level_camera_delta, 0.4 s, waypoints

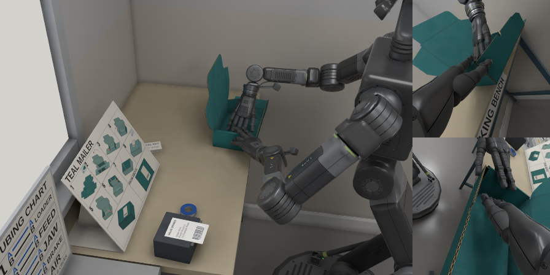R 178 1062 1545, 6 99 12, -43 14 -89, 27, tips 55 104 74, 26 141 100, 5 152 104, -18 145 98, -40 122 85. L 160 1070 1365, -28 87 40, 34 48 -81, 49, tips 70 -88 86, 33 -147 93, 6 -156 99, -13 -113 119, -32 -103 103. Base. Camera 1901, 0 59 81, 100 -1 0

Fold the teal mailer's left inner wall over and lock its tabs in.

R496507485500500500502t501500500i500503496m500503497r500499501 L500504499498500500497t499499500i501502503m500501502r500497500l500500500 B500500500
